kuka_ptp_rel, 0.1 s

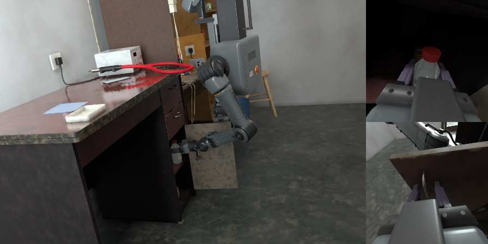R joints 42 63 -98 117 -33 25 14, 169 -98 134, -38 83 -40, 91 41 0, 39. L joints -26 -7 -26 94 27 13 -8, 425 77 88, 98 6 -17, 6 -100 0, 58. Torso joints 25. Base. Camera -656 1746 868, 49 -82 -30, -87 -46 -15

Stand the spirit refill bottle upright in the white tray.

L: GRIP(52.4)
